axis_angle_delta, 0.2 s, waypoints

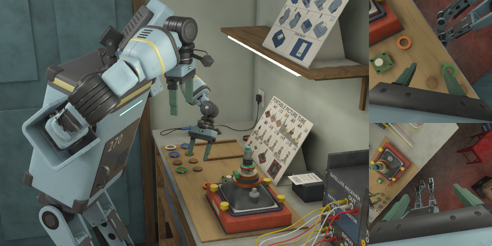R 403 -182 527, 0 0 -100, 0 -100 0, 110. L 248 405 98, -12 -48 -87, -97 23 0, 69. Base. Camera 845 -1352 926, -33 88 -34, 94 34 -2

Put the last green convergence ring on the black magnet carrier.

right position: 0.0 0.0 -0.1
left position: -4.7 0.2 -1.8; rotation: 0.09 0.99 -0.09 0.3
base: 0.0 0.0 0.0
